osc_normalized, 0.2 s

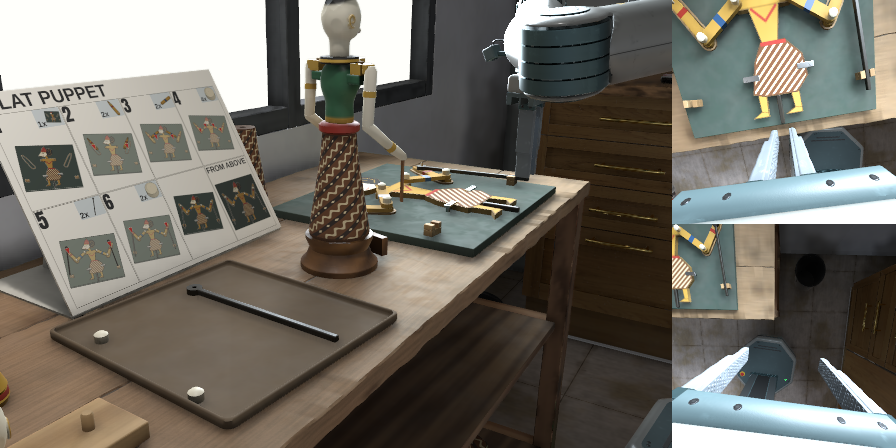R 416 -112 286, 0 0 -100, 0 -100 0, 128. L 459 309 97, 1 0 -100, 11 -99 0, 20. Base. Camera -23 1400 365, 61 -73 -31, -76 -64 0

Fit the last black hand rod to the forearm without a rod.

[0.000, 0.000, 0.000, 0.000, 0.000, 0.000, -1.00, -0.184, 0.160, 0.003, -0.001, 0.004, -0.022, 0.69, 0.000, 0.000, 0.000]
